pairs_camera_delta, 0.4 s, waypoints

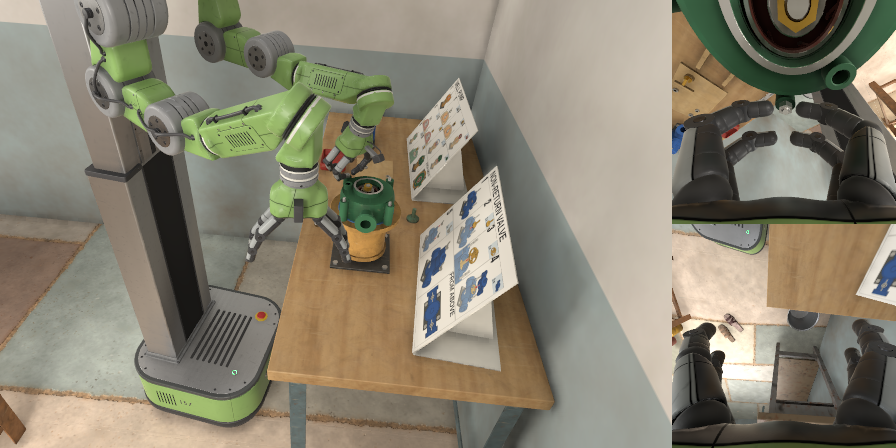R -65 47 787, -5 79 61, 100 1 7, 126, tips 18 -82 142, 18 82 142, -18 82 142, -18 -82 142. L 19 -137 1179, -26 59 76, -74 39 -55, 21, tips 18 19 130, 18 -18 130, -18 -15 129, -18 15 129. Base. Camera 836, 5 -78 -62

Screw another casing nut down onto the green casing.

R: position x=+0 y=+0 z=+0 thumb thumb_x=+0 thumb_y=-1 thumb_z=+0 index index_x=+0 index_y=+0 index_z=+0 middle middle_x=+0 middle_y=+0 middle_z=+0 ring ring_x=+0 ring_y=+0 ring_z=+0 | L: position x=+1 y=-8 z=-8 rotation rx=+0.1 ry=-0.8 rz=-0.6 grip=-1 thumb thumb_x=+0 thumb_y=+0 thumb_z=+0 index index_x=+0 index_y=+0 index_z=+0 middle middle_x=+0 middle_y=-4 middle_z=+1 ring ring_x=+0 ring_y=+4 ring_z=+1 | base forward=+0 left=+0 turn_left=+0.0
